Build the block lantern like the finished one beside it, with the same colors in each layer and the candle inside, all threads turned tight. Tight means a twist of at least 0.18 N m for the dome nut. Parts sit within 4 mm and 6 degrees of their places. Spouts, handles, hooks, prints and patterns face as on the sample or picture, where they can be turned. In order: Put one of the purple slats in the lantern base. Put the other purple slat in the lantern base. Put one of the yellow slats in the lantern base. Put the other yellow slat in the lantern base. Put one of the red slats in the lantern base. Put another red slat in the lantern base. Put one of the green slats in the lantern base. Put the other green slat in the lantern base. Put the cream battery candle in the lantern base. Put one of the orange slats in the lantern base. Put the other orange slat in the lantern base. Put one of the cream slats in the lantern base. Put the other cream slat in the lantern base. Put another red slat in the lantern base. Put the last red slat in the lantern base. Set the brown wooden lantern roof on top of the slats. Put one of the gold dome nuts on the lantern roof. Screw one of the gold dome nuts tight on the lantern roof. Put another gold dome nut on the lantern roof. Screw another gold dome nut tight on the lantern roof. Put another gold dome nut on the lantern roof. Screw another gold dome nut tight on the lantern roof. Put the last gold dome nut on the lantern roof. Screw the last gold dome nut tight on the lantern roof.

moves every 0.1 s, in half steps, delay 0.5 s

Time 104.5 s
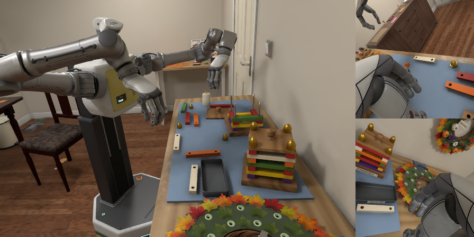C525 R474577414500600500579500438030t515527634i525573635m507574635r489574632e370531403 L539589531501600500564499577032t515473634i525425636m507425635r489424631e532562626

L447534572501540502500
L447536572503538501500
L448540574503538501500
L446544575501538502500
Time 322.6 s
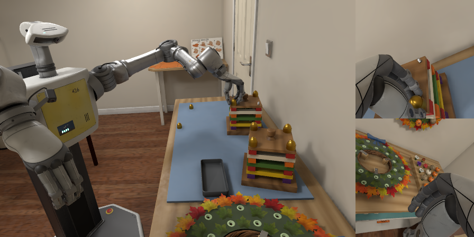C525 R439577335500600500579500439030t515528634i525573635m507574635r489574632e336533322 L556599494500600499403500476022t515470634i525433635m507431636r489434632e483547567

L499498503500602500500t500486496
L499498503498602501500t500486496
L501498504498600501500t500486496
L501498502497600499500t500486496
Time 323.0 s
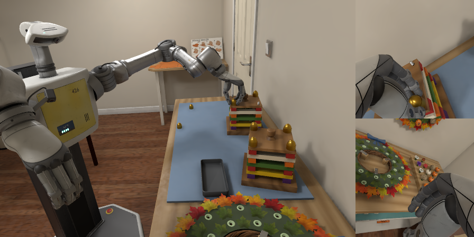C525 R438576335500600500579500439030t515528634i525573635m507574635r489574632e335533322 L556599494500600500401500514018t516466634i525434635m506431635r489437632e479547572

L501498502497600499500t500486496
L500498500498602501500t500486496
L500498500498604501500t500486496
L499496498498598501500t500486496e556526407
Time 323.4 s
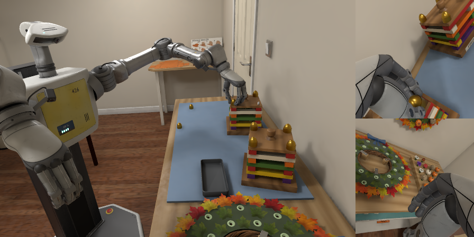C525 R438576335500600500579500439030t515528634i525573635m507574635r489574632e336533322 L556599494499600501437499578018t516467634i525434635m506431635r489437632e477545575

L499498498500584500500t500486496
L499496496500564500500t500492498i499505499m500503500
L497496497500538500500t500499500i500501500m500501500
L497498497500520500500t500501500i500499500m500499500r500499500
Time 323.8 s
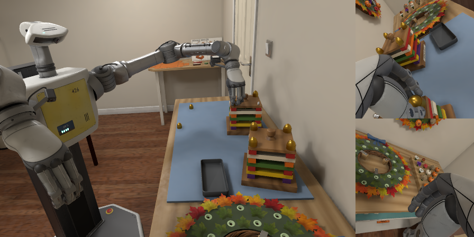C525 R439576335500600500579500439030t515528634i525573635m507574635r489574632e336533322 L556599495500600500506500600018t516467634i525434635m506431635r489437632e486551564

hold
Lt500500499i500499500m500498500r500498500
Li500499500m500498500r500498500
Lt500502500i500496500m500495500r500495500
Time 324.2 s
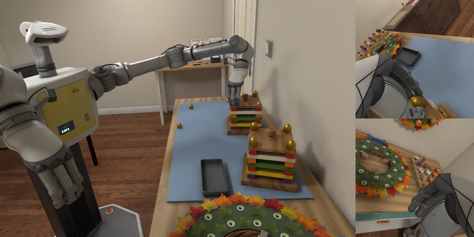C525 R439576335500600500579500439030t515528634i525573635m507574635r489574632e336533322 L556599495500600499551501586019t516468634i525433635m506431635r489437632e493554550

Lt499505500i500492500m500494500r500491500
Lt499505500r500490500
Li500495500r500492500
L498498501500494500500t500501500
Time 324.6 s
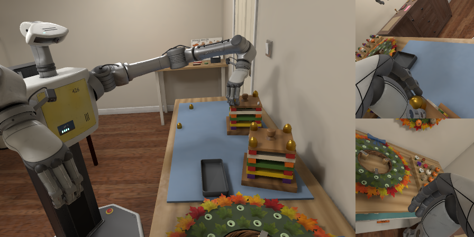C525 R439576335500600500579500439030t515528634i525573635m507574635r489574632e336533322 L556599494500600499554501584024t515471634i525432635m506430635r489436632e494554549

L498498501500482500500
L498498501502460499500t500499500
L499498503502428499500e464484571
L499498503500406500500m501500500
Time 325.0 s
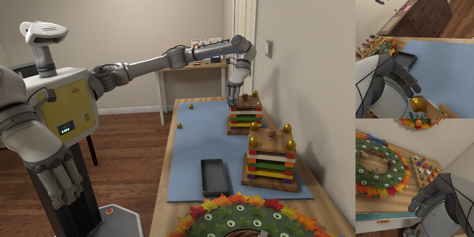C525 R438576335500600500579500439030t515528634i525573635m507574635r489574632e335533322 L556599494500600499554501584035t514476634i525425635m506424635r489425632e494554549

L497496503497398499500
L496496501497398497500e447466570
L498498501497400497500
L497498499497404499500
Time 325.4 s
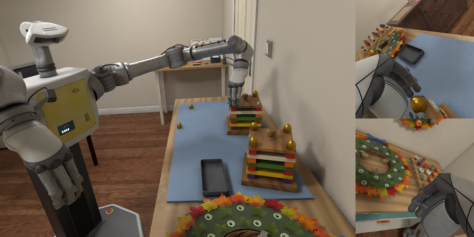C525 R439577335500600500579500439030t515528634i525573635m507574635r489574632e335533322 L556599494500600501534499594036t514476634i525423635m506423635r489423632e492554553

L497498497497406499500
L497498497499408498500i500501500m500501500r500502500
L497498499499420496500t501496500i500504500m500505500r500506500
L500496500501438496500t501493500i500508500m500508500r500509500
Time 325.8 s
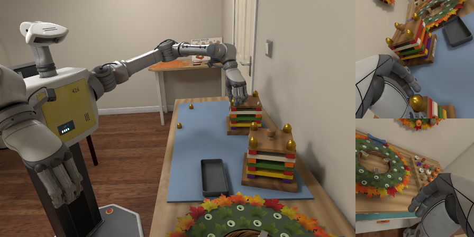C525 R438576335500600500579500439030t515528634i525573635m507574635r489574632e336533322 L556599495499600501452499588036t514475634i525423635m507423635r489423632e478546573

L501498502501466497500t502490500i500510500m500510500r500510500
L500498500500488500500t502490500i500511500r500506500
Lt500502500i500505500m499500500r500506500
Lt500495499i499502499m499503499
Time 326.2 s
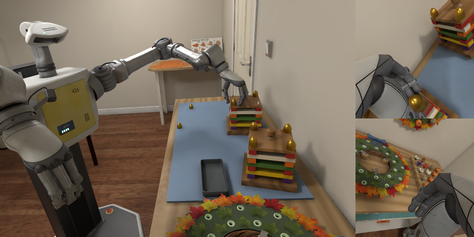C525 R439576335500600500579500439030t515528634i525573635m507574635r489574632e336533322 L556599494499600499409500541033t515474634i525425635m507425635r489425632e476545575

Lt502481494i498508496m500507497
Lt503474491i498512495m500509496
Lt502476492
Lt502476492i498513496m500510497r500502500
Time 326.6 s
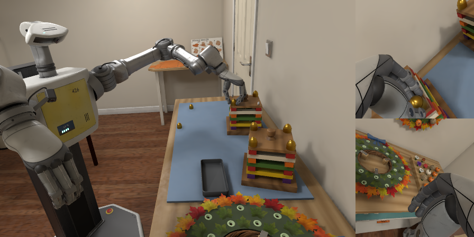C525 R439576335500600500579500439030t515528634i525573635m507574635r489574632e336533322 L556599494500600499403500526021t515469635i525434636m507431636r489435632e478545574

L498498501t502476492
L498498501500502500500t502476492
L498498501500516500500t502476491
L498498501500534500500t502476491
L498498501500556500500t502476491
L499498503500572500500t502473490i498515495m499511496e496492501
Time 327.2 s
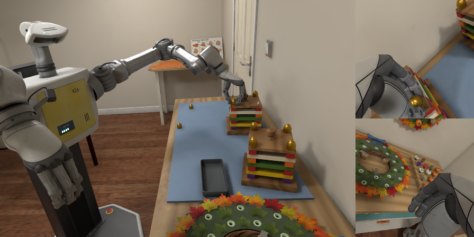C525 R438576335500600500579500439030t515528634i525573635m507574635r489574632e336533322 L556599494500600500403500526018t516467634i525434635m507432636r489439632e478545574

L499498503500572500500t503470488i498516493m499512494
L501498502499562498500t503467486i498518492m500513494
L501498502500552500500t503468486
L501498502500544500500t503467486i498517493m500512495
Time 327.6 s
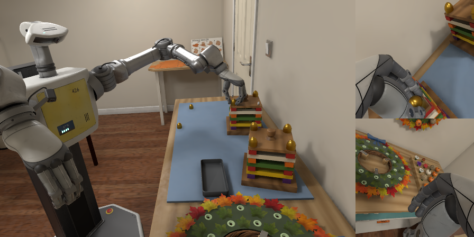C525 R438576335500600500579500439030t515528634i525573635m507574635r489574632e336533322 L556599494500600500409500542017t516467634i524435635m507432636r489440632e477545575

L501498502498540501500t503467486
L501498502498536501500t503467486
L502498499500524500500t502468486
L502498499500512500500t502468486
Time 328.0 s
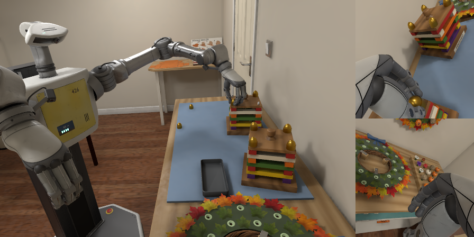C525 R438576335500600500579500439030t515528634i525573635m507574635r489574632e336533322 L555599494500600501443500582017t516466634i525435635m507433636r489440632e477544574

Lt502468487
Lt502468487
Lt502469487
L502498499500512500500t502469487
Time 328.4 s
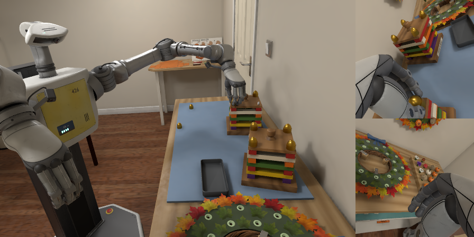C525 R438576335500600500579500439030t515528634i525573635m507574635r489574632e336533322 L555599494500600500464500593017t516466634i525435635m506433636r489440632e479546572

L502498499500526500500t502469487
L502498499500532500500t502469487i498517494
L502498499500532500500t501469487e518506474
L500498500500532500500t501469487
L502500499500534500500t501470488i497515494
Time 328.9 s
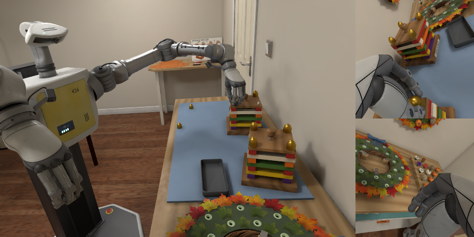C525 R438576335500600500579500439030t515528634i525573635m507574635r489574632e336533322 L555599494500600500465500594017t516466634i525435635m506433636r489440632e480546572

L501500497500534500500t501471488i497512495m500514494
L501500497500532500500t501472488
L501500497500522500500t500472488
Lt500472488m501515493
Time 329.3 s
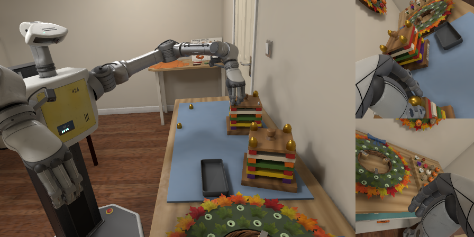C525 R438576335500600500579500439030t515528634i525573635m507574635r489574632e336533322 L555599494500600500486500599015t516465633i525437635m506432636r489440632e483548567

Lt500471488
Lt500471488m501516493
L498498501500500500500t500471488
Lt500471488
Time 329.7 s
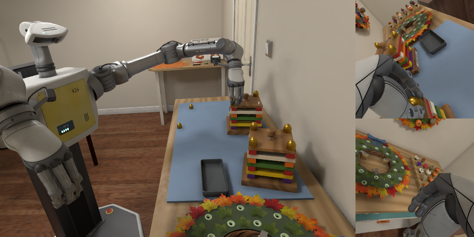C525 R438576335500600500579500439030t515528634i525573635m507574635r489574632e336533322 L555598495500600499506501600015t516465633i524438634m505431636r489440632e486550564

L499498498t499472489
Lt499471489
Lt499475491i499511496m501515494
Lt499488496i499505498m501507497
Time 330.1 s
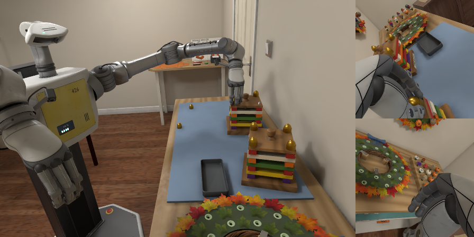C525 R438576335500600500579500439030t515528634i525573635m507574635r489574632e336533322 L555599495500600499508501600015t516465633i524438634m505431636r489440632e486550563

Lt500500499i499500500m500501500
Lt500501500i499499500m500499500r500499500
Li500499500
Lt500499500i500499500m500499500r500498500
Lt500499499i500499499m500498499r500497500
L500498500t500503499i500494499m500495499r500493500
Lt499507500i500488500m501493500r500491500
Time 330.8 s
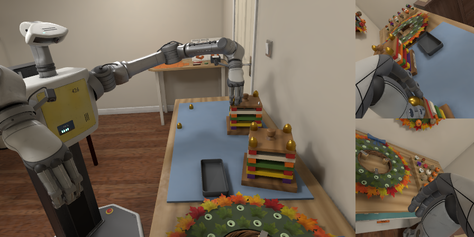C525 R438576335500600500579500439030t515528634i525573635m507574635r489574632e336533322 L555599495500600499508501600017t516466633i524437635m505430636r489440632e486550564

Lt499508501i500487501m501496500r500490500
Lt499504501i500494501m501499500r500491500
Li500500501
Lt500499500i500502500
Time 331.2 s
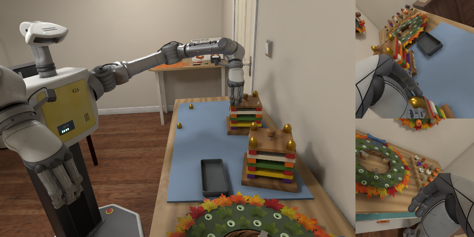C525 R438576335500600500579500439030t515528634i525573635m507574635r489574632e336533322 L555599495500600499509501600023t515469633i525434635m505428636r489437632e486550563

hold
hold
L499484498502502499500
L497468499m501499500r500499500
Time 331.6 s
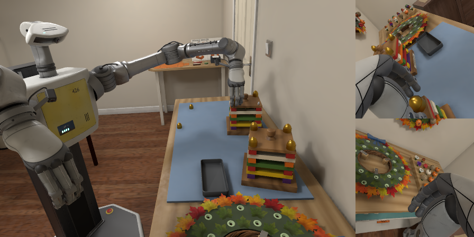C525 R439576335500600500579500439030t515528634i525573635m507574635r489574632e336533322 L555599495500600499509501600038t514476634i525422635m506423636r489424632e486550563

L481454505
L460450512
L430474523
L406508534500498500500
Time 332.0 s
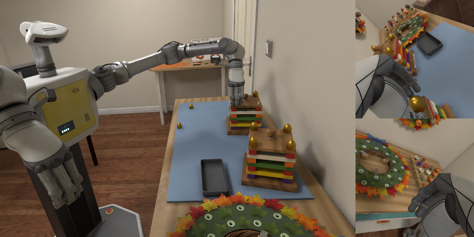C525 R439576335500600500579500439030t515528634i525573635m507574635r489574632e336533322 L556598494500600500510500600037t514476634i525423635m506423636r489423632e486550563

L398528537e432482576
L398536535498498501500e431478568
L402542534499498503500
L402546534499496503500
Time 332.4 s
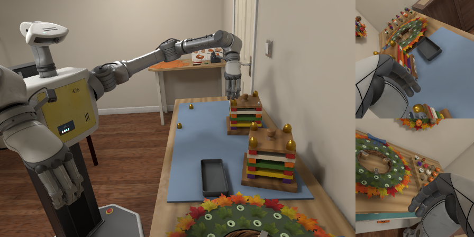C525 R439577335500600500579500439030t515528634i525573635m507574635r489574632e335533322 L548590497500600500510500599037t514476634i525423635m507422636r489422632e481546570

L402550534
L403552533
L408554533501498502500
L409556531
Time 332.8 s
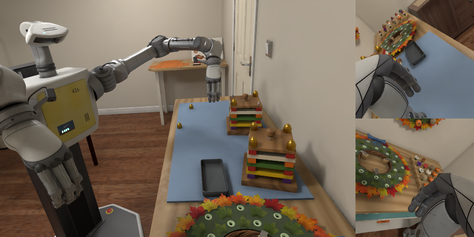C525 R438576335500600500579500439030t515528634i525573635m507574635r489574632e336533322 L526597504501600500508500600037t514476634i525423635m507422636r489422632e465541585

L418556527498498501500
L432554525498498501500
L453544517
L473532508
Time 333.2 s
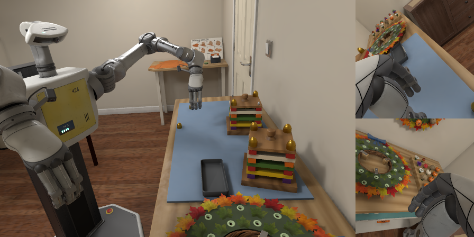C525 R438576335500600500579500439030t515528634i525573635m507574635r489574632e336533322 L506609511501600500506500600037t514476634i525423635m507422636r489422632e450536595

L489516504
L496504501
hold
hold
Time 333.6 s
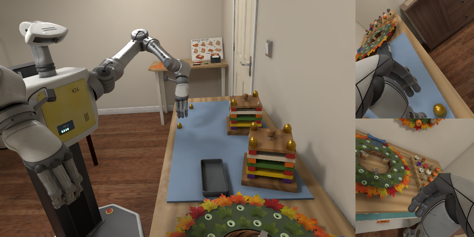C525 R438576335500600500579500439030t515528634i525573635m507574635r489574632e336533322 L493619516501600500505500600037t514476634i525423635m507422636r489422632e441533597

L498510501
L497524499
L497530499
L496530501
L496528501
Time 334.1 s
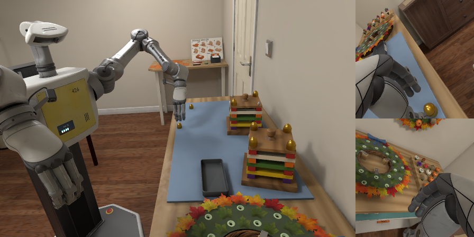C525 R439576335500600500579500439030t515528634i525573635m507574635r489574632e336533322 L490622517500600500505500600037t514476634i525423635m507422636r489422632e441533598

L496526501t500498500i500501500m500503500r500503500
L498526501t501495500i500505500m500506499r500506500
L498522501t501492500i500508500m500509499r500509500
L500512500t502490500i500510500m500505500r500506500
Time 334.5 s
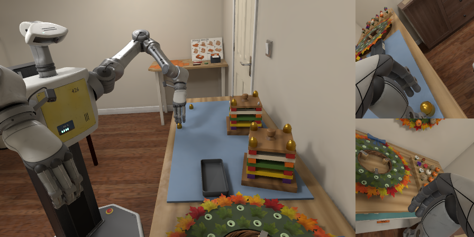C525 R439576335500600500579500439030t515528634i525573635m507574635r489574632e336533322 L490628516500600500505500600037t514476634i525423635m507422636r489422632e443534597

Lt501496500i500505500m500504500r500506500
Lt500503500i500499500m500504500
Lt500495498i499504498m500501499r500505500
Lt501487496i499508498m499502499
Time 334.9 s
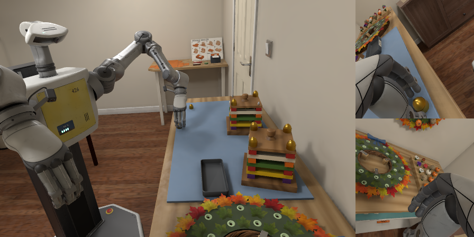C525 R438576335500600500579500439030t515528634i525573635m507574635r489574632e336533322 L490633517500600500505500600032t515473634i525425635m507425635r489425632e445536597

Lt501487496i499507498m499501499
L496496499t501489497
L497484499t501489498i499508498
L500466500500498500500t500490498m500502500
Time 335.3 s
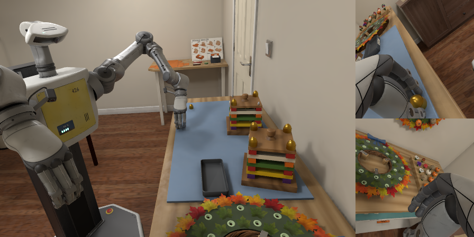C525 R438576335500600500579500439030t515528634i525573635m507574635r489574632e336533322 L490635517500600500505500600022t515469634i525431636m507432635r489433632e446537597

L506442500500492500500t500489497i499509497m500503499
L516424496500486500500t500488497i499511497m500504499r500501500
L531414491500476500500t501486496
L548412485500468500500t501484496i499512497
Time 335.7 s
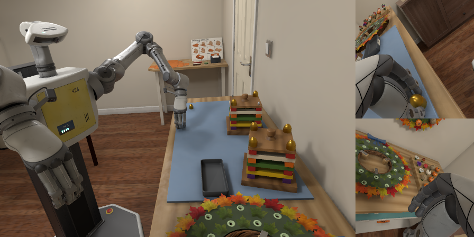C525 R439576335500600500579500439030t515528634i525573635m507574635r489574632e336533322 L490634516500600500505500600019t516467633i525431635m506432635r489437632e446536597

L560418483500464500500t501484495m500504498
L563430481500464500500t501484495
L568440482500462500500t501484495i497513496
L568446482499462498500t500485495
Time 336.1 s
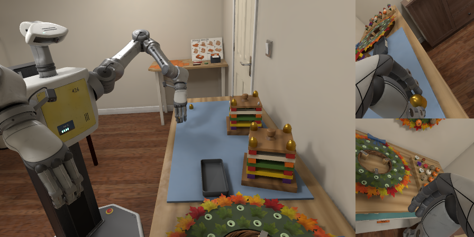C525 R439576335500600500579500439030t515528634i525573635m507574635r489574632e336533322 L492624516500600500499500600019t516467634i525431635m506433635r489437632e441533597

L567452480499462498500t500485495m501504499
L567456480499462498500t500484495
L567460480499462498500t500484495
L567464480499462498500t500484495
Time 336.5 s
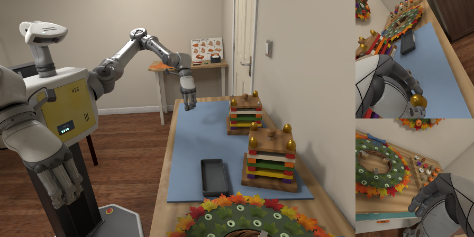C525 R439576335500600500579500439030t515528634i525573635m507574635r489574632e336533322 L506605512499600500471499596018t516466634i526431636m506433635r489438632e443532597

L570468481499462498500t500484495e554522472
L572468480499464498500t500484496
L571470479501464497500t500484496
L573474478502462499500t500484495
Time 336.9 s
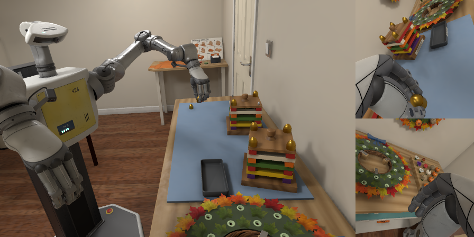C525 R439576335500600500579500439030t515528634i525573635m507574635r489574632e336533322 L521595508499600500445500583018t516466634i525432636m507433635r489438632e451537594

L575476477502462499500t500484495m500503499
L577478476501462497500t500485495i499512496
L581482477501462497500t500486495
L585484476501464497500t500486496
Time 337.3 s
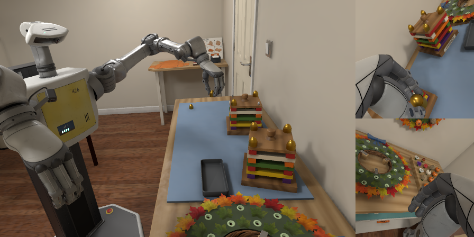C525 R439576335500600500579500439030t515528634i525573635m507574635r489574632e336533322 L537588503499600499424500565018t516467634i525432636m507433635r489438632e462541587

L590488474501464497500t500485496
L594496472501464497500t500484495
L588508472501468497500t500484495e555512410
L575520477501474497500t500484495e547516417
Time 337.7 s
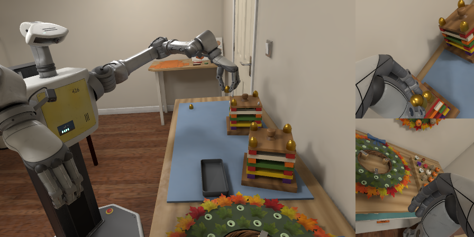C525 R439576335500600500579500439030t515528634i525573635m507574635r489574632e336533322 L552584499499600500410499544018t516466634i525432636m507433635r489438632e473545579

L548524485501484497500t500484495i498512496e529518445
L523528494501492497500t500484495
L506518500t500484495
Lt500484495
